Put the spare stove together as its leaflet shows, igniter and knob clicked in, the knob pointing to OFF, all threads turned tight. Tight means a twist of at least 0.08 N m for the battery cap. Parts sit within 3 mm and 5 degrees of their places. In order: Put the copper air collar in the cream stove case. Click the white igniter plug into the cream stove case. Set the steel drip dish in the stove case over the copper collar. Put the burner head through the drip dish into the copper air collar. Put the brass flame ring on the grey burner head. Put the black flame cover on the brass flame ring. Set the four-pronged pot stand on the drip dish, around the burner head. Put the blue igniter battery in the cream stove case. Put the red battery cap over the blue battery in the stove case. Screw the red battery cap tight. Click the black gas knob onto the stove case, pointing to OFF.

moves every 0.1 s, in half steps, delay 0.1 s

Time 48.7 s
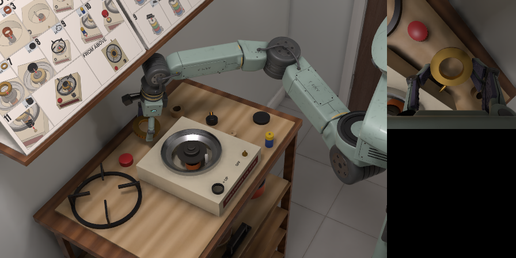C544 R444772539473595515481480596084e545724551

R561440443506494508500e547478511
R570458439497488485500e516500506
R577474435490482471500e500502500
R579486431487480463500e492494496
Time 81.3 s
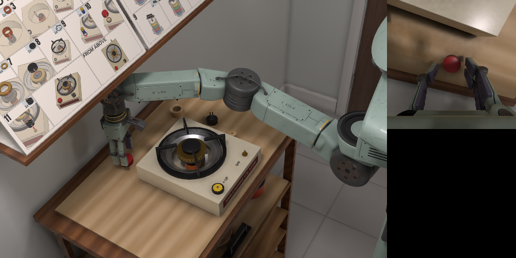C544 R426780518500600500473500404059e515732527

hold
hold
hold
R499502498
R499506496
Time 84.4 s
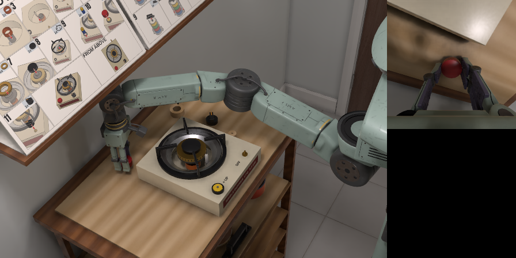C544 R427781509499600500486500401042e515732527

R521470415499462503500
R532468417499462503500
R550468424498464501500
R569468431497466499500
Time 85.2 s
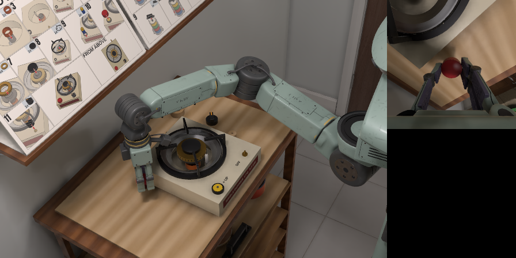C544 R447769481497600499531500405042e522726533

R607482472501480497500e544482535
R606484473499480496500
R606488478499482496500
R608488484499482496500
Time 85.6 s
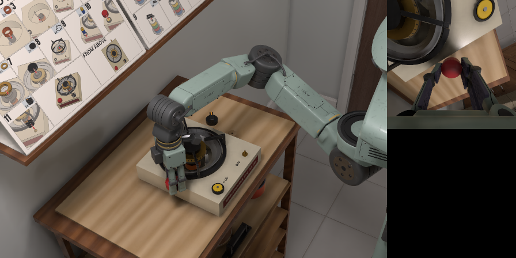C544 R469765474498600499544500410042e530722540

R600494494501486497500
R589498502501488497500
R567504505501492497500
R545506505501494497500
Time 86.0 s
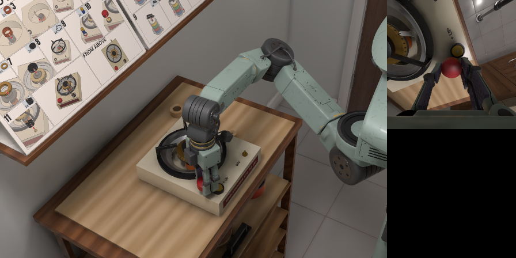C544 R490763472499600500554501416042e539722546

R521504502
R508502502
hold
hold
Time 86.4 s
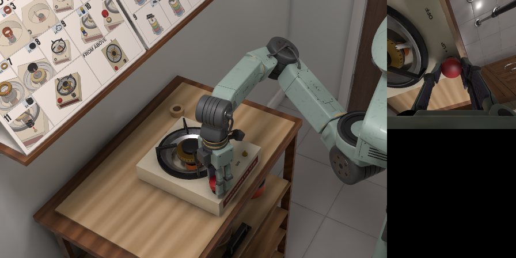C544 R496764473500600500556500417042e542723548

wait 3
R498504501
R498508501
R498512501
R499512498
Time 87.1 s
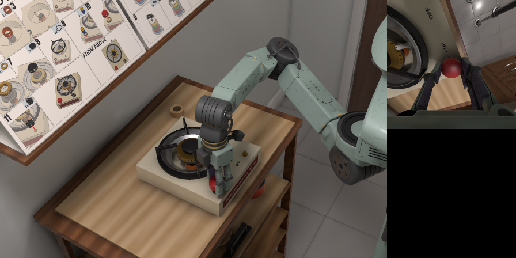C544 R496765473500600500556500417042e542723549

R499512498
R500512500
R500514500
R500514500
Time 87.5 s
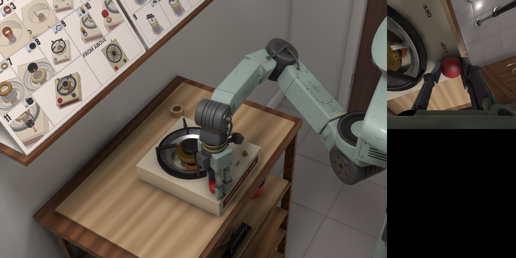C544 R495768473500600500556500417042e542724549

hold
R501512502500500500505
hold
hold
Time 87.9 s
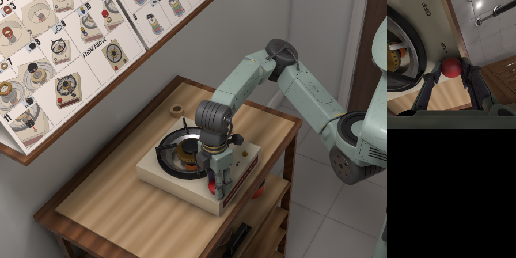C544 R495768473500600500556500417042e542725549

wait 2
R500502500500500500500
R500494500498500504500
R503490501494500509500
R505486504492500513500e530504518
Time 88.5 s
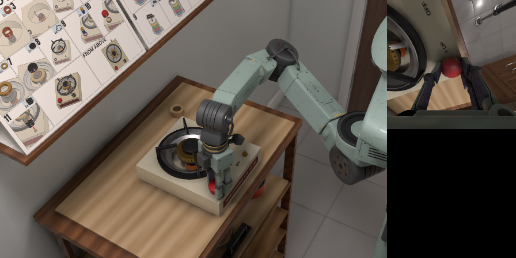C544 R495768473497600499556500417042e542725549

R505490504490500514500e534508521
R505494504490500514500
hold
hold
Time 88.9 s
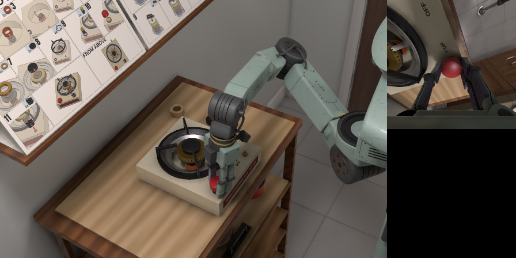C544 R496766474488599492556500417042e548727553

hold
hold
hold
R501502502
hold
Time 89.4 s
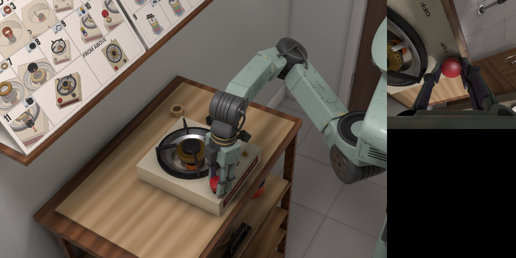C544 R496766474488599492556500417042e549727554

hold
R502500499
hold
hold
R500504500
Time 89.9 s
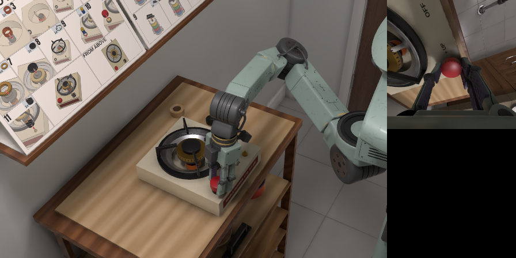C544 R497766474488599492556500417042e549727554

R497510499
R497514499
R500514500
hold
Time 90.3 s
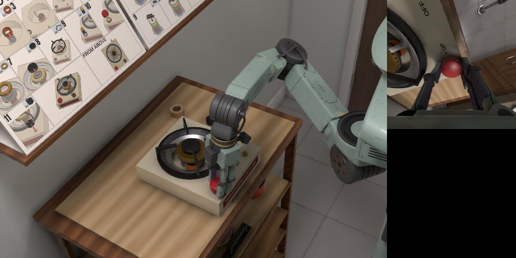C544 R496768474488599492556500417042e549729554

hold
hold
R500502500500500500513
hold
